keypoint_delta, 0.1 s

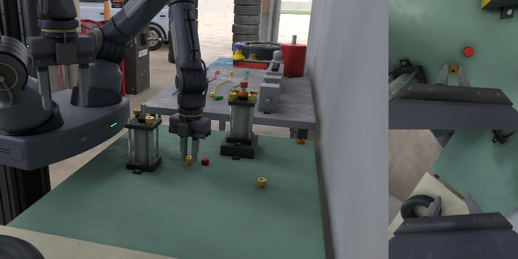R -243 199 723, 0 100 0, 84 0 54, 60. L -3 442 1031, 0 100 0, 90 0 -44, 21. Base. Camera 473, 1 33 95, 100 -3 0

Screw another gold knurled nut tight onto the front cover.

R500500500 L498476501484499515516499484 B500500500
